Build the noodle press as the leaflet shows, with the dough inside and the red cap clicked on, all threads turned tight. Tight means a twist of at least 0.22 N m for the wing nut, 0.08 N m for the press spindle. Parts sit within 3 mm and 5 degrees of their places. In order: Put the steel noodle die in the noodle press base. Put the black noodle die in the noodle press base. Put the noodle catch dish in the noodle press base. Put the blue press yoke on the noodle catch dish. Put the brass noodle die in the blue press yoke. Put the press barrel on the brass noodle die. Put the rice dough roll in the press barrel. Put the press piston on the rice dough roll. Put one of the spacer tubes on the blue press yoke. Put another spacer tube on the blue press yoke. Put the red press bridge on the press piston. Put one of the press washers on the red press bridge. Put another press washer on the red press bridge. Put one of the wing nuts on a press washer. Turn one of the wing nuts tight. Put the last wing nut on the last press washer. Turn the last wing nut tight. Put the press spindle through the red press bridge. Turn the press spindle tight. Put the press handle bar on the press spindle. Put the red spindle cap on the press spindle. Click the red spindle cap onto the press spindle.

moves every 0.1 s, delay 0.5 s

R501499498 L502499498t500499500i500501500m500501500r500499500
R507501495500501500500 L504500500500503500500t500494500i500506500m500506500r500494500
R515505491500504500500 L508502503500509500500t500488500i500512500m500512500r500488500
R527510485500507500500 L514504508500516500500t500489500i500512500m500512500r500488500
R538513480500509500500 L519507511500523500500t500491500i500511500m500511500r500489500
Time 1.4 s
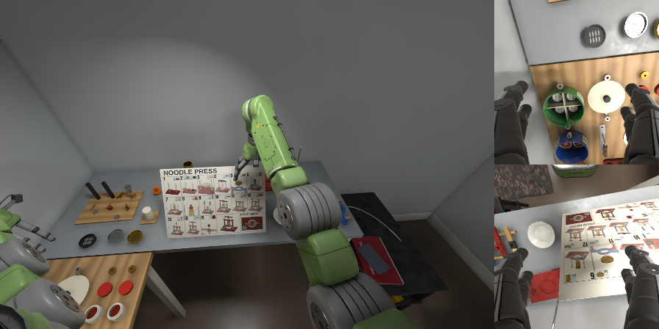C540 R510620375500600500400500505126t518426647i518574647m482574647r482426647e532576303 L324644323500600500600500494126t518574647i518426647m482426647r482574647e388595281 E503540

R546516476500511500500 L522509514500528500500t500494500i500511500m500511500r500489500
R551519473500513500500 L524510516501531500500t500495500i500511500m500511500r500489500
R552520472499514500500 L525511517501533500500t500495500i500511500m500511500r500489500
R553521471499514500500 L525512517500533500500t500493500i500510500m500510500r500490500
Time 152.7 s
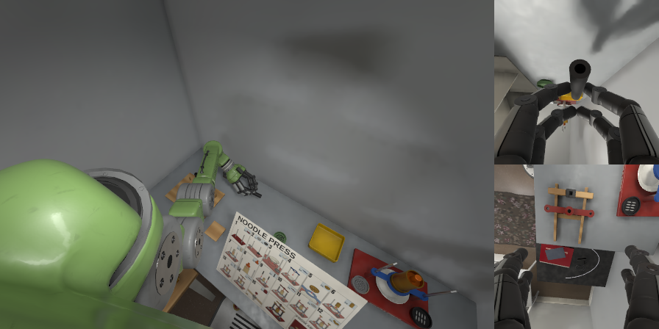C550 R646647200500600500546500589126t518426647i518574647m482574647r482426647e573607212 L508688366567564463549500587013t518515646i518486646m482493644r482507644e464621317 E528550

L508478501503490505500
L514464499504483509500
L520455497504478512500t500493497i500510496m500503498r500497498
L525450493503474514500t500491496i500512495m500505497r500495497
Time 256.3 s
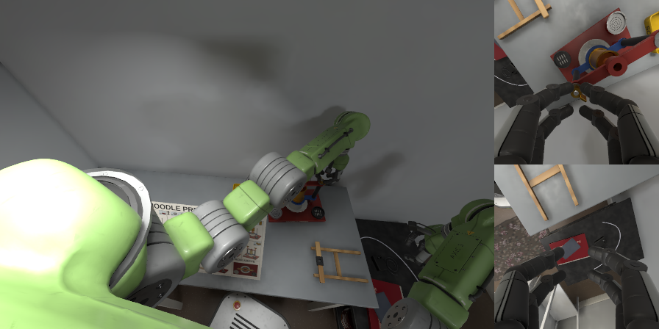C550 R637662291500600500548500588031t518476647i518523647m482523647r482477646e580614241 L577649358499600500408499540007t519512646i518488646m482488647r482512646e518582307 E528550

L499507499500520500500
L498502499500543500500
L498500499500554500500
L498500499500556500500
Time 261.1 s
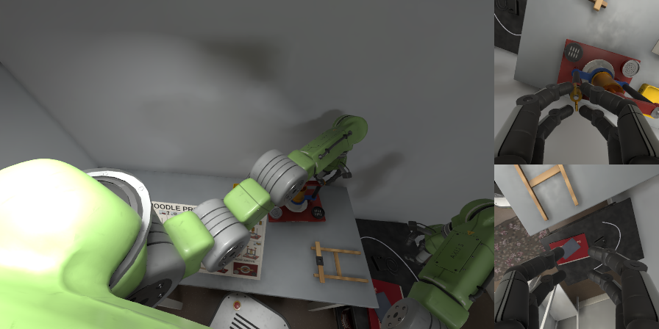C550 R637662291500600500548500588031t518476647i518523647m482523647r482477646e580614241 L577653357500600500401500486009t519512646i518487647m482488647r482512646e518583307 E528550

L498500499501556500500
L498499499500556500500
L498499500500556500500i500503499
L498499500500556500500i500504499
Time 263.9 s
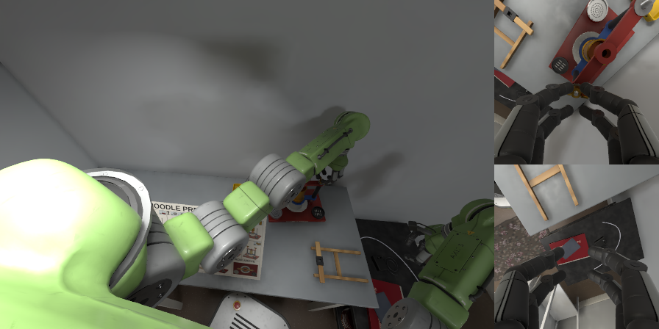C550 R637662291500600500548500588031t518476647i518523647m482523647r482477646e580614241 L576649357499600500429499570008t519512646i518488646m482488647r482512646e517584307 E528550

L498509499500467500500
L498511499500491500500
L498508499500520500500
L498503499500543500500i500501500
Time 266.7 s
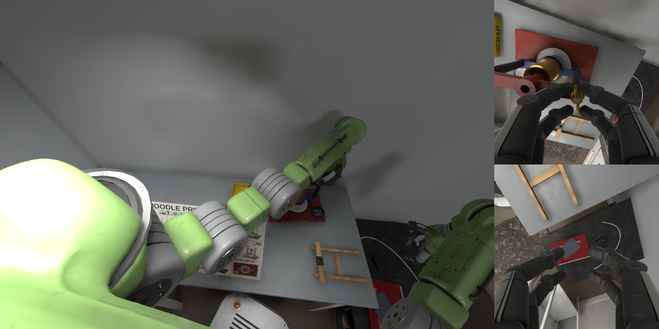C550 R637662291500600500548500588031t518476647i518523647m482523647r482477646e580614241 L577654357500600500598500519007t519512646i518489646m482488647r482512646e518597307 E528550

L498497500500449500500
L498498500500462500500
L498500499500475500500
L498500499500481500500
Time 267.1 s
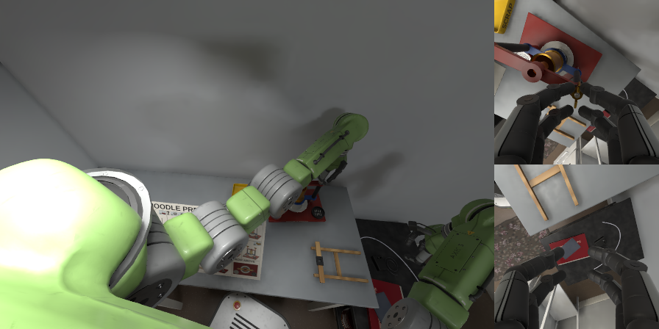C550 R637662291500600500548500588031t518476647i518523647m482523647r482477646e580614241 L577650358500600500579500561007t519512646i518489646m482488647r482511646e518593307 E528550

L498499499500483500500
L498498499500484499500
L498499499500481499500
L498500499500469500500
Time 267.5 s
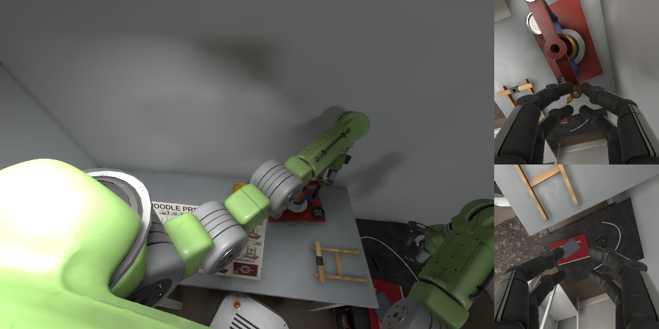C550 R637662291500600500548500588031t518476647i518523647m482523647r482477646e580614241 L577649358500600500534500594008t519512646i518488646m482488647r482512646e517590307 E528550

L499499499500457500500
L499498499500451500500
L498499499500449500500
L498499499500448500500
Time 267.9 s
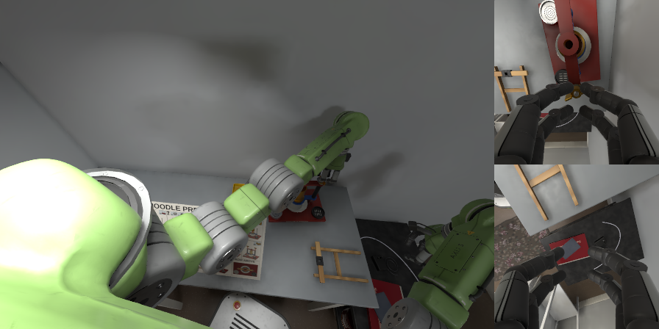C550 R637662291500600500548500588031t518476647i518523647m482523647r482477646e580614241 L576649358500600500508500600008t519512646i518488646m482488647r482512646e517589307 E528550

L498499499500448500500
L498499500500448500500
L498499499500448499500
L498501499500447499500
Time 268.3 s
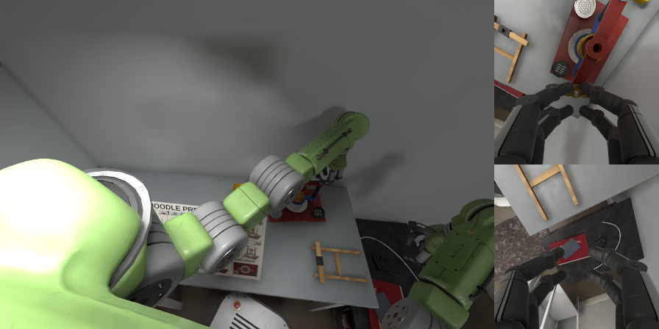C550 R637662291500600500548500588031t518476647i518523647m482523647r482477646e580614241 L577649358500600500445500584008t519512646i518488646m482488647r482512646e517585307 E528550

L498505499500449500500
L498508500500467500500
L498511499500491500500
L498508499500522500500
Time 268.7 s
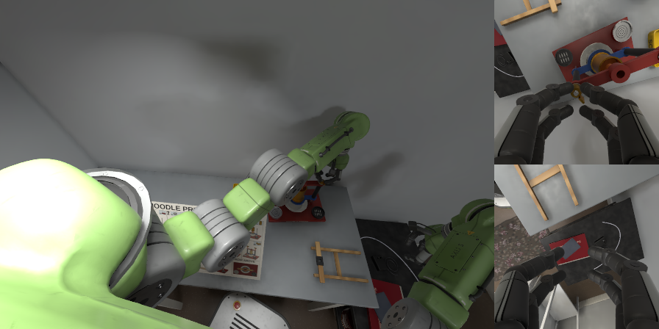C550 R637662291500600500548500588031t518476647i518523647m482523647r482477646e580614241 L577649358500600500403500524008t519512646i518488646m482488647r482512646e517581307 E528550

L498503499500546500500
L498500499500557500500
L498499499500560500500
L498500499500560500500i500502500
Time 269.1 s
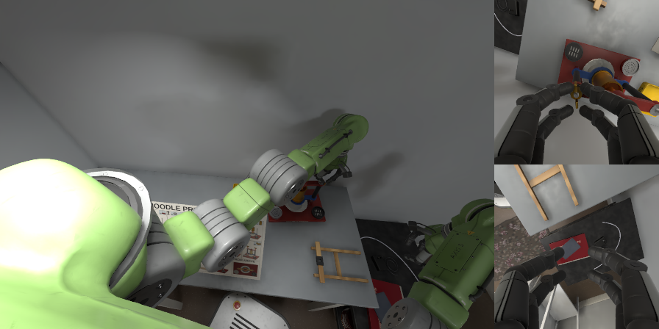C550 R637662291500600500548500588031t518476647i518523647m482523647r482477646e580614241 L577653358500600500403500477008t519512646i518488646m482488647r482512646e518582307 E528550

L498500499500560500500
L497500499500559500500i500503499
L497499499500560500500
L498499499500560500500i500504499
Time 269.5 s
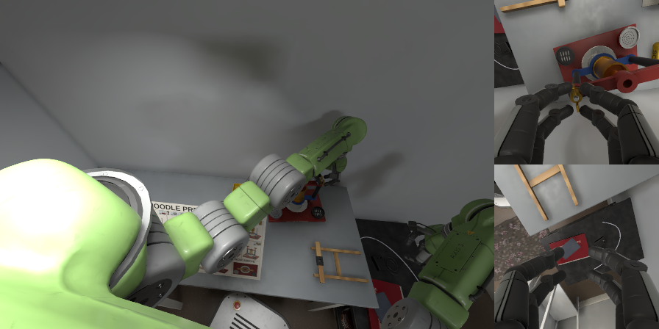C550 R637662291500600500548500588031t518476647i518523647m482523647r482477646e580614241 L577654358500600500412500548009t519512646i518486647m482488647r482512647e517586307 E528550

L499499500500559500500i500504499
L498499499500559500500
L498499499500556499500i500505498r500498499
L498499499500536499500r500497499
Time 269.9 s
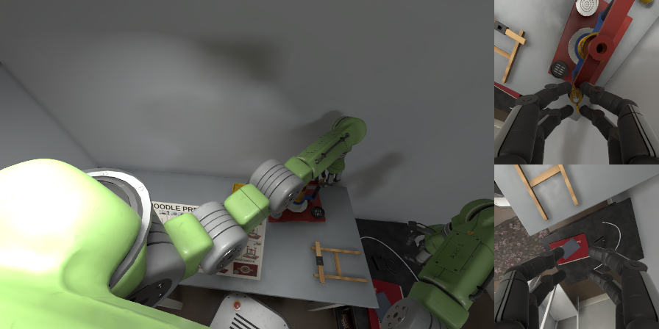C550 R637662291500600500548500588031t518476647i518523647m482523647r482477646e580614241 L576654358500600500480500598009t519512646i518486647m482488647r482513647e517590307 E528550

Li500506498
Lr500495499
Lr500494498
L499498499
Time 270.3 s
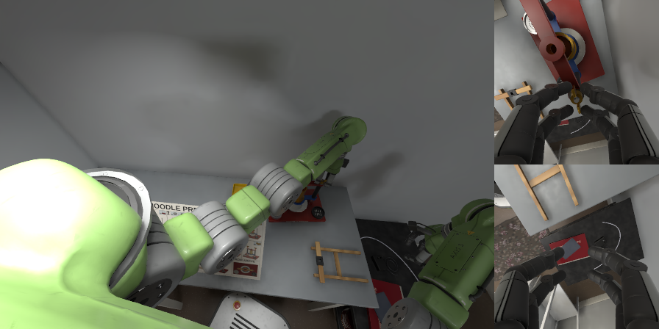C550 R637662291500600500548500588031t518476647i518523647m482523647r482477646e580614241 L576654358500600500559500580010t519512646i518486647m482488647r482515647e517594307 E528550

L499491499500496500500i500507497r500493498
L498483499501488500500r500493498
L499484499501472500500i500507497r500492497
L498493498500457500500i500504499r500497499
L498499499499448500500i500498501r500502500
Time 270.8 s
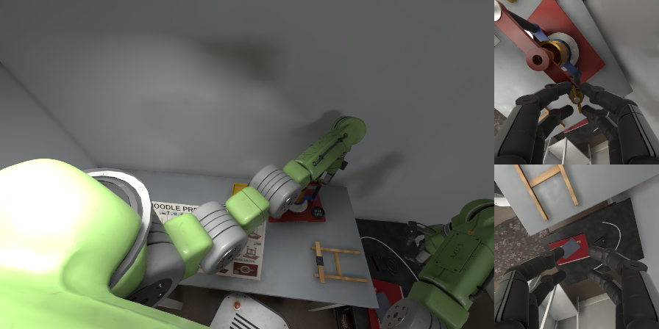C550 R637662291500600500548500588031t518476647i518523647m482523647r482477646e580614241 L577654358500600500568500573010t519512646i518486647m482488647r482515647e517594307 E528550

L498500500499445500500i500496502r500504501
L498499500500444500500
L498500499500444500500i500497501r500502501
L498500499500445500500
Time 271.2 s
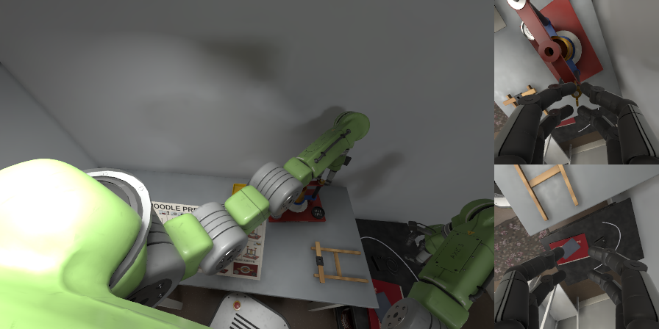C550 R637662291500600500548500588031t518476647i518523647m482523647r482477646e580614241 L577649357500600500537500593003t519512646i518493645m482488647r482508645e517591307 E528550

L498499499500447500500
L498502499500457500500
L498506499500471499500
L498509499500494499500
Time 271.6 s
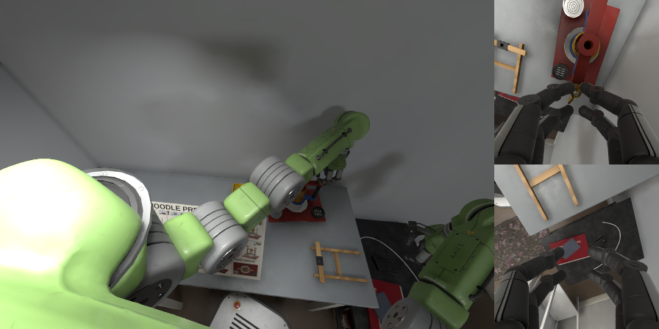C550 R637662291500600500548500588031t518476647i518523647m482523647r482477646e580614241 L577649357500600500459500591007t519511646i518489646m482488647r482512646e517586307 E528550

L498510500500513500500
L498506500500525500500
L498502499500530500500
L498499499501531500500
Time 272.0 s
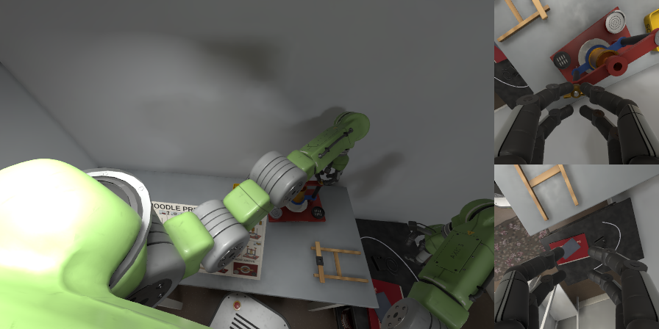C550 R637662291500600500548500588031t518476647i518523647m482523647r482477646e580614241 L577651358500600500414500551008t519511646i518488647m482488647r482512647e517583307 E528550

L498499498501531500500
L498499498500531500500
L498499499500531500500t500501501
L497499499500531500500m500498501
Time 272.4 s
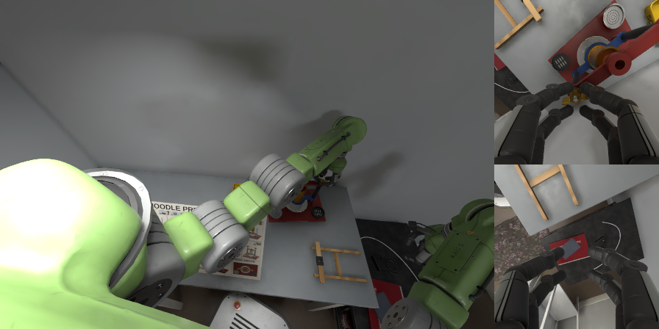C550 R637662291500600500548500588031t518476647i518523647m482523647r482477646e580614241 L576654358500600500432500573008t519511646i518488647m482488647r482512647e517586307 E528550

L497499499500528500500t499501501
L497499499500518500500m500497501
L497499499500508500500t499502500
Lm500496501
